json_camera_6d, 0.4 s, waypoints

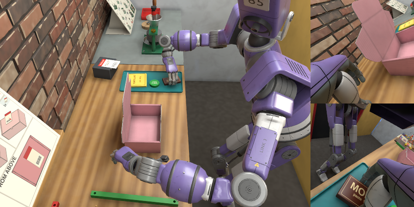R 100 -140 1535, 1 73 69, 27 66 -70, 54, tips 15 11 124, 21 80 126, 4 80 126, -12 78 122. L -114 231 1010, -20 54 82, 65 70 -30, 42, tips 15 -18 124, 21 -75 125, 4 -75 125, -12 -75 121. Base. Camera 1752, -1 -73 -69
{"right": {"position": [0.100, -0.140, 1.535], "rotation": [0.962, -0.195, 0.189, 0.271, 0.657, -0.703], "gripper": 0.054, "thumb": [0.015, 0.011, 0.124], "index": [0.021, 0.080, 0.126], "middle": [0.004, 0.080, 0.126], "ring": [-0.012, 0.078, 0.122]}, "left": {"position": [-0.114, 0.231, 1.010], "rotation": [0.731, -0.474, 0.491, 0.653, 0.695, -0.301], "gripper": 0.042, "thumb": [0.015, -0.018, 0.124], "index": [0.021, -0.075, 0.125], "middle": [0.004, -0.075, 0.125], "ring": [-0.012, -0.075, 0.121]}, "base": [0.000, 0.000, 0.000]}

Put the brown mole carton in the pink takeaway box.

{"right": {"position": [0.100, -0.140, 1.536], "rotation": [0.962, -0.195, 0.189, 0.271, 0.657, -0.703], "gripper": 0.037, "thumb": [0.016, 0.020, 0.124], "index": [0.021, 0.075, 0.125], "middle": [0.004, 0.077, 0.125], "ring": [-0.012, 0.077, 0.122]}, "left": {"position": [-0.114, 0.231, 1.010], "rotation": [0.731, -0.474, 0.491, 0.653, 0.695, -0.302], "gripper": 0.042, "thumb": [0.015, -0.018, 0.124], "index": [0.021, -0.074, 0.125], "middle": [0.004, -0.076, 0.125], "ring": [-0.012, -0.075, 0.121]}, "base": [0.000, 0.000, 0.000]}
